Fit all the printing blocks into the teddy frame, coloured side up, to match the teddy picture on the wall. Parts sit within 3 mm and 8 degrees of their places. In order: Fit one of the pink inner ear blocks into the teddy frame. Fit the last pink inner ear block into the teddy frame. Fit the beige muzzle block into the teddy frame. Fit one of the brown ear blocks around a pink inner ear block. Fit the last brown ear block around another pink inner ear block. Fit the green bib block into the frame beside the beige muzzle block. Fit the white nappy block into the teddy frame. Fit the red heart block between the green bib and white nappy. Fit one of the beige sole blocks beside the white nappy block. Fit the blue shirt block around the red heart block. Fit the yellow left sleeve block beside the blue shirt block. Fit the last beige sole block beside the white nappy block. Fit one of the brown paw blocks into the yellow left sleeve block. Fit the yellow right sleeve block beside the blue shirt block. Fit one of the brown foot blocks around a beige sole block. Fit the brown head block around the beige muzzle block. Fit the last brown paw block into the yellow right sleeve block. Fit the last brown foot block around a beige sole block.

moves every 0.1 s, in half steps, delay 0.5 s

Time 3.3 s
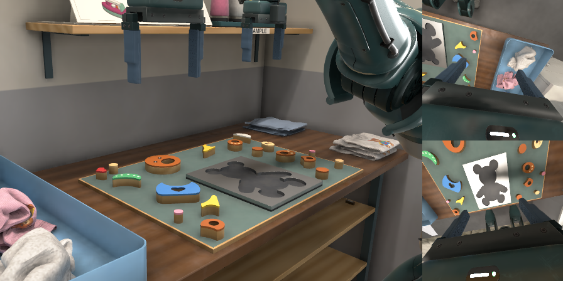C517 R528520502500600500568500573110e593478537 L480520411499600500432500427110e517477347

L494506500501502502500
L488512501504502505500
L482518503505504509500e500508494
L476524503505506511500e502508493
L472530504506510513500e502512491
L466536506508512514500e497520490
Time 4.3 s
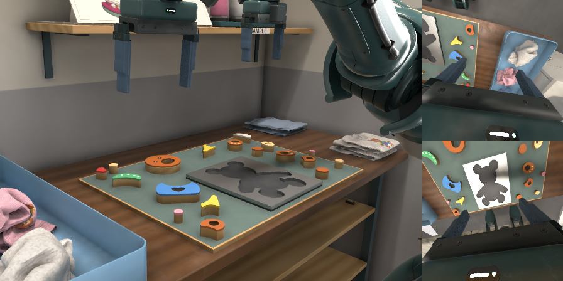C517 R528521502500600500568500573110e593478537 L475526412491600504428497430110e517480345

L462550528510530528500
L469550536511536530500e495536489
L476546547511540532500e493540490
L484542559514546535500e491540492
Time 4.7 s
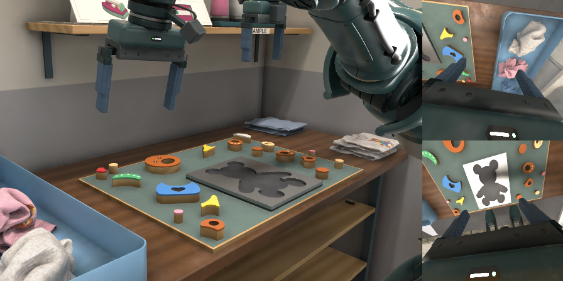C517 R528521502500600500568500573110e593478537 L467534414480597511422491438110e517483344

L490532572514554542500e490542493
L492510586515562552500e487540498
L488478593517566564500e487538500
L486446594516568577500e488534501
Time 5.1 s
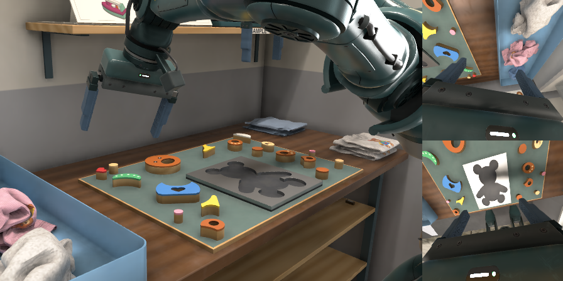C517 R528521502500600500568500573110e593478537 L459546421463589527412475460110e515493341

L490420593513568588500e487532504
L503408589509566595500e483532507
L522402583508564600500e482530511
L547406576507564604500e482526511
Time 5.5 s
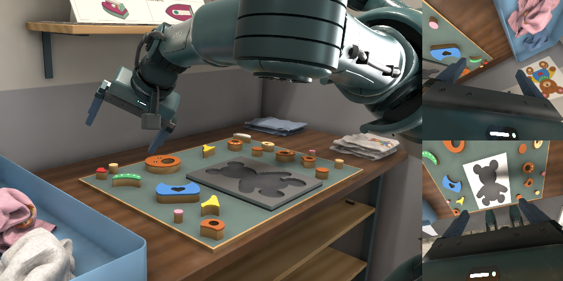C517 R528521502500600500568500573110e593478537 L457549436452572551414450490110e513499340

L570418569504564607500
L589432564505564611500
L605452553503564612500
L613472538505562609500
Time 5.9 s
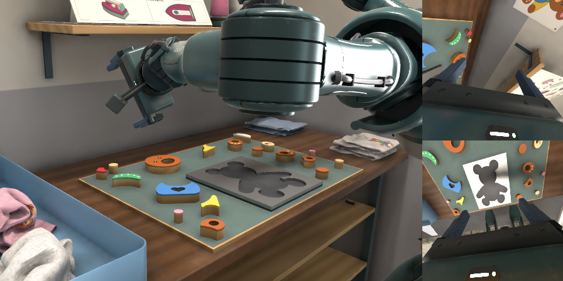C517 R528520502500600500568500573110e593478537 L457530458452528583476405519110e508508342

L620496525503564610500
L620518513503564612500
L611542501504564607500
Re500502500 L597560488503566603500e479506527
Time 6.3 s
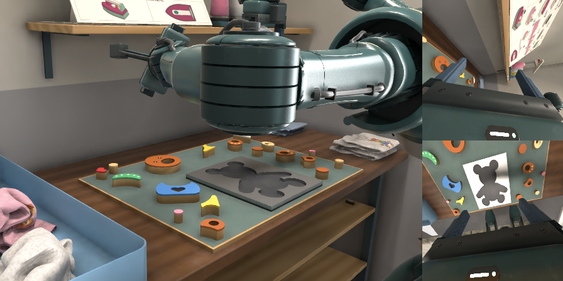C517 R528521502500600500568500573110e593478537 L472516470481502598550414512110e505512344

L579576477500564600500e479500527
L565588466499568602500e478498525
L543594460496566593500e479498527
L516592456494562585500e481498526
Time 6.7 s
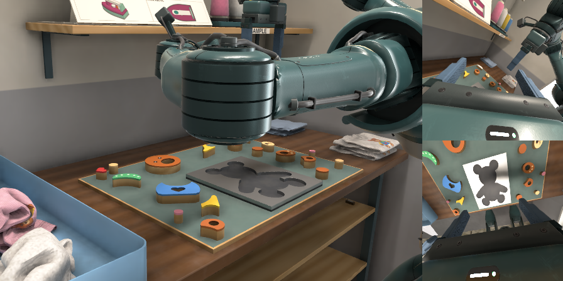C517 R528521502500600500568500573110e593478537 L497517475526505596595479475110e501515349

L497586453489560578500e481496526
L480578452486556573500e483494526
L465568452484554567500e484492523
L455558453484550561500e485490521
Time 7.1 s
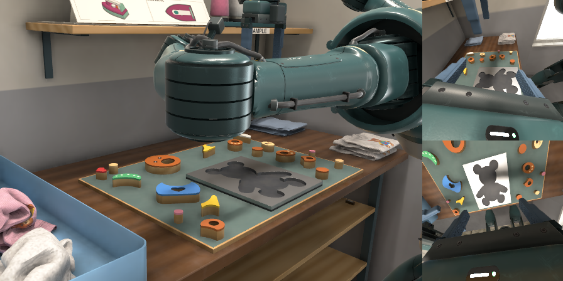C517 R528520502500600500568500573110e593478537 L512534470554536576565540435110e496516354

Re500498500 L449546454483546555500e489488520
L446534459481540549500e491488519
L445524462479536544500e490492517
L446516466480530539500e492490517
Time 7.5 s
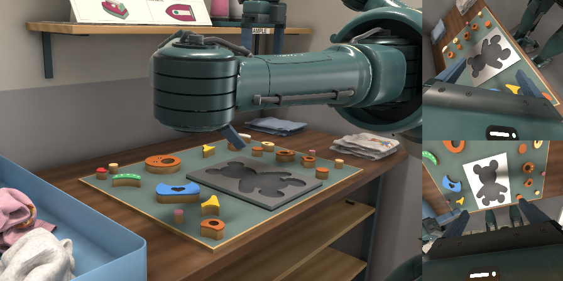C517 R528520502500600500568500573110e593478537 L510553459548576544495552415110e492515361

L450510471481526535500e493488512
L457504475483522528500
L463500480485516521500
L470500484489512518500
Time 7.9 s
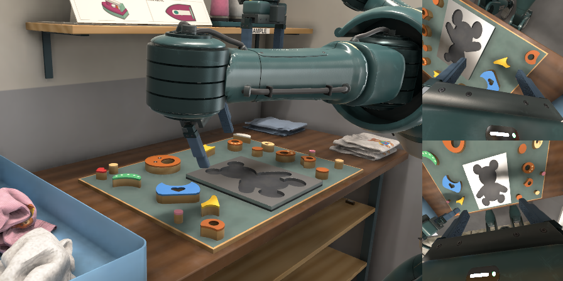C517 R528521502500600500568500573110e593478537 L500561451528593523457534416110e490513363

L478498488491510513500
L488498493494506508500
hold
hold
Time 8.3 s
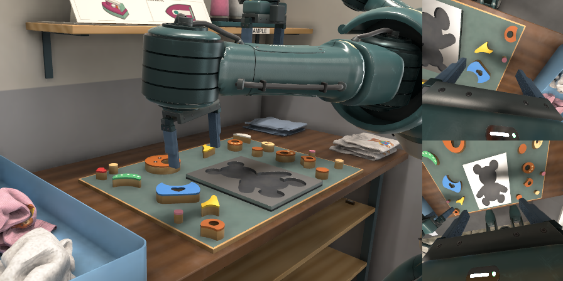C517 R528521502500600500568500573110e593478537 L490562444508599506436510424110e489511366

L500500500
hold
R502502501500500500485 L500502500500500500485
R511514509500502500500 L500508500
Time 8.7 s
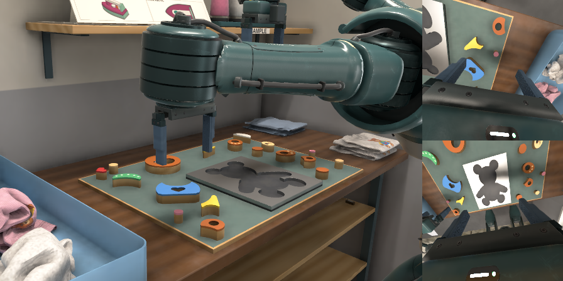C517 R528521502500600500568500573110e593478537 L486562442500600500432500427110e488511368

R523530522500504500475 L498518499500500500473
R541556542500506500500 L497532497
R562582561500510500478 L494546495500502500476
R576602576500512500500 L494556495
R587614585499514498479e598554563 L493562496502500501479
